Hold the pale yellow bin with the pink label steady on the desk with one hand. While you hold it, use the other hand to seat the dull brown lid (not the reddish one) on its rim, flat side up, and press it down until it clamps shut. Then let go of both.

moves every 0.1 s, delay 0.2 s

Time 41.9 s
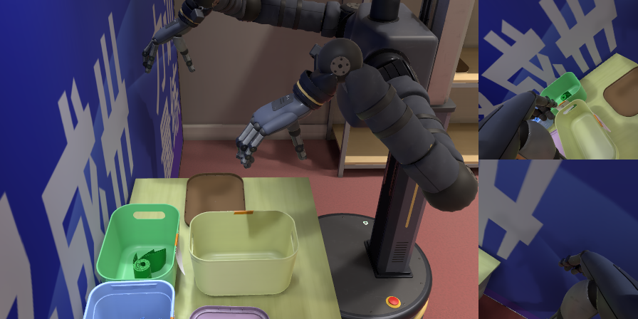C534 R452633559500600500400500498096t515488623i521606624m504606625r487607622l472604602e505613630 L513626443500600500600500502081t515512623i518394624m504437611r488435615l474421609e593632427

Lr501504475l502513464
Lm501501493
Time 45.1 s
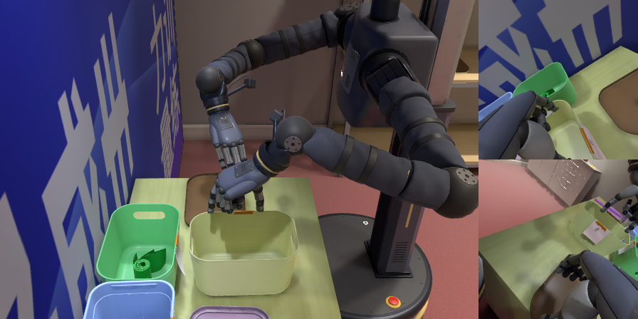C534 R499683515510599506539501408070t515504625i521589626m504589625r488590622l473592608e507644608 L497662447499599510600501506060t515505624i515402626m506457574r490460566l478461559e597637428

R515515478499481499500e509492464
R511511484499486499500e509498472
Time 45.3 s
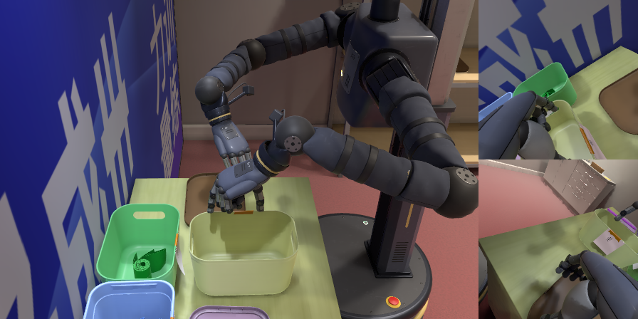C534 R502686511510599506552500415070t515504625i521589626m504589625r488590622l473592608e508641600 L497662447498599510600501506061t515505624i515402626m506457574r490460566l478461560e597637428

R505504494e503498488
R501501500500499500500e501500499
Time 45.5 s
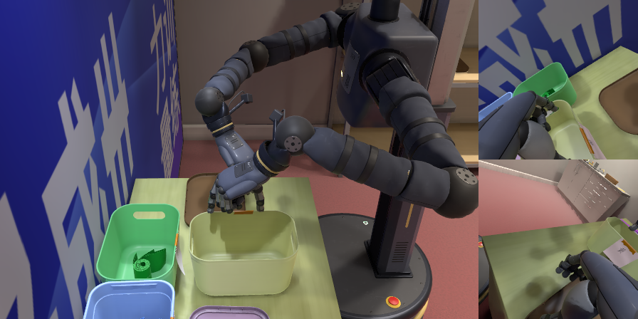C534 R505689507510599507562499421070t515504625i521589626m504589625r488590622l473592608e510640593 L497662447498599510600501506061t515505624i515402626m506457574r490460566l478461560e597637428

hold
hold
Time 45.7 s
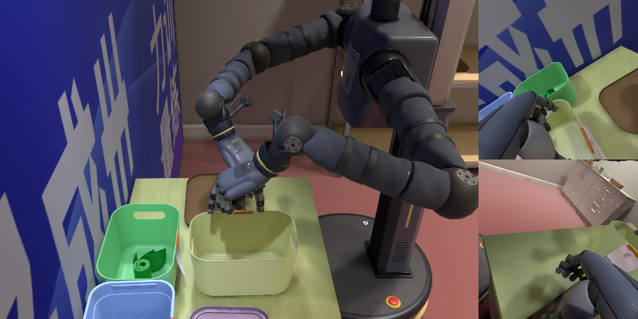C534 R505689507510599507563499422070t515504625i521589626m504589625r488590622l473592608e511640593 L497662447499599510600501506061t515505624i515402626m506457574r490460566l478461560e597637428

R500501500 L501503500
R500510500 L500514501501501500500
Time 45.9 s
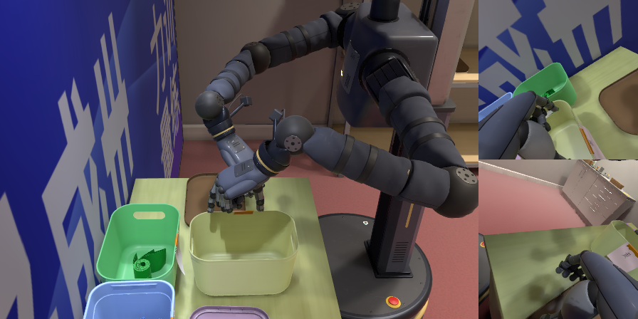C534 R505689507510599507562499422070t515504625i521589626m504589625r488590622l473592608e511640593 L497662447498599510600501506061t515505624i515402626m506457574r490460566l478461560e597637428

R500518500 L500526502
R500517499501501500500 L500527502500501500500e507502501
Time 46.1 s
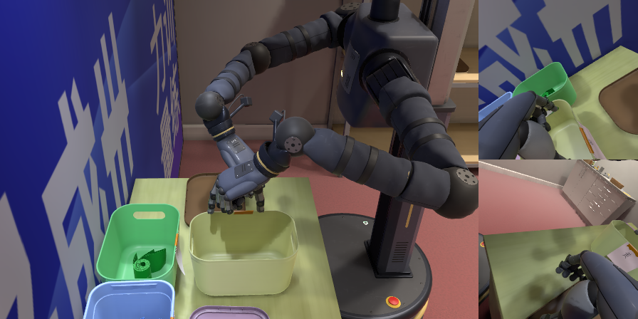C534 R505691507510599507562499422070t515504625i521589626m504589625r488590622l473592608e511641593 L497664447499599510600501505061t515505624i515402626m506457574r490460566l478461560e597637428

R500511499501502501500 L500521503500502501500
R501505499500507501500 L500511505
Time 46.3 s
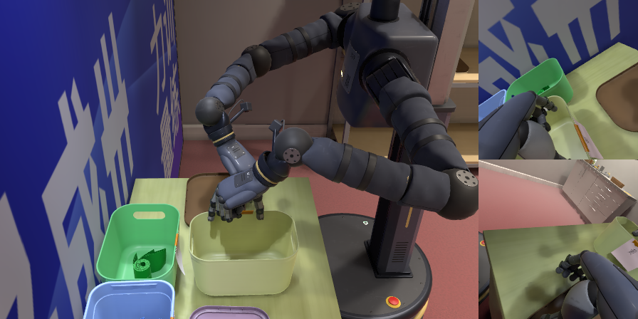C534 R505695506511599508562500421070t515504625i521589626m504589625r488590622l473592608e512643592 L497671448499599511600501505061t515505624i515402626m506457574r490460566l478461560e599638428

R501501499500513500500 L501504507500501500500
R498501495500517499500 L500501510500502500500
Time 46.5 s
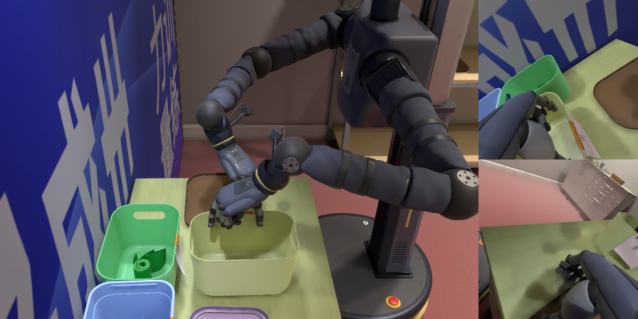C534 R505696506510599508558500419070t515504625i521589626m504589625r488590622l473592608e511644593 L497674449498599511600501503061t515505624i515402626m506457574r490460566l478461560e599638428

R495501491500518499500e497498506 L500500512500504500500
R494501488500518500500i500501500e498496503 L502500514500507500500
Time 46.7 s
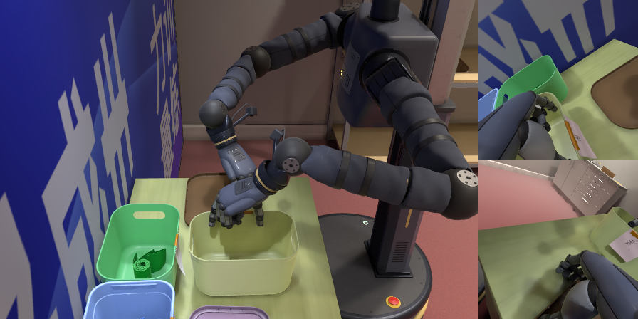C534 R505696505512599506548500412070t515503625i521589626m504589625r488590622l473592608e511645596 L497674451499599511600501502061t515505624i515402626m506457574r490460566l478461560e599638428

R492501487500519500500t500507500i500498500m500498500e499497502 L505500516500509500500
R490501488500520499500t501513500i500494500m500497500e499497501 L507500517500510500500
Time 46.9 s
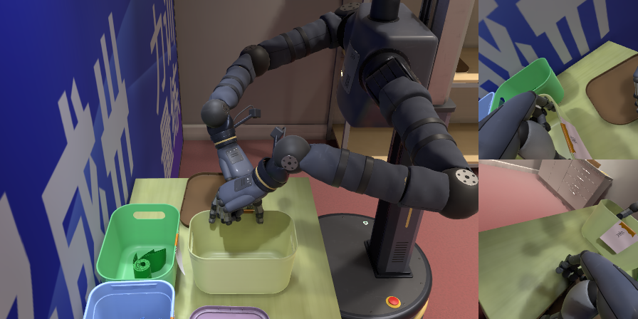C534 R503696502512599505535500406071t515503625i521589626m504589625r488590622l473592608e510643596 L497674454499599511600501497061t515505624i515402626m506457574r490460566l478461560e599638428

R489501489500520499500t501517500i500492500m500496500e499497502 L507500517500510500500
R489501489499519499500t501513500i500495500m500498500e499497501 L506500514500510500500
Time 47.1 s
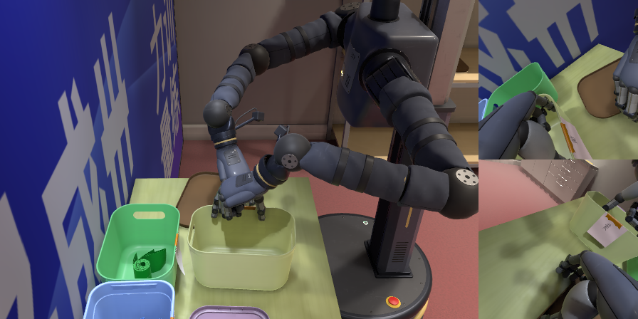C534 R501696500514599503521500402066t515506625i521587626m504588625r488590622l473592608e510643596 L499674458500599511599501489061t515505624i515402626m506457574r490460566l478461560e599638428

R489501489499519499500t500505500i500500499m499500500e499495500 L505499511500510500500
R488502490499519499500t500499500i500503500m500502500 L503497505500508500500
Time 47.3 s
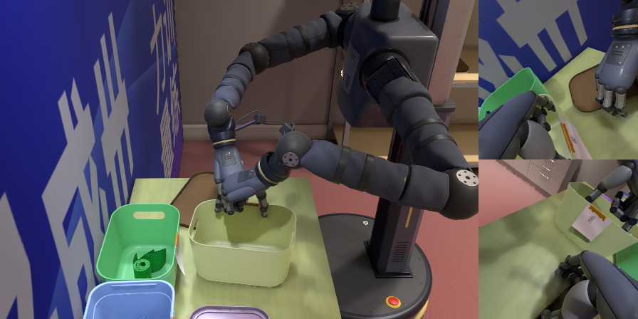C534 R498696497515599500503500400054t515514625i521582626m504586625r488591622l473592608e510642596 L501674461501599510598501480061t515505624i515402626m506457574r490460566l478461560e599638428

R487502492499520500500t500496500i500504500 L501494500500505500500
R486502493499520500500t500496500i500503500m500502500e500500500 L499488496
